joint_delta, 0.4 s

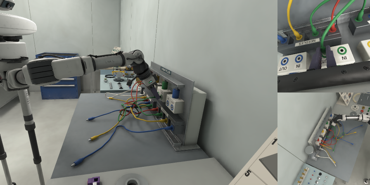R joints 37 105 -87 79 90 -65 26, 936 84 972, 52 18 -84, -34 94 -1, 13. Torso joints 537. Base. Camera 926 -680 1240, -10 94 -32, 99 13 5

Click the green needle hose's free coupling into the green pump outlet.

R484494498477487513495487 B500500500
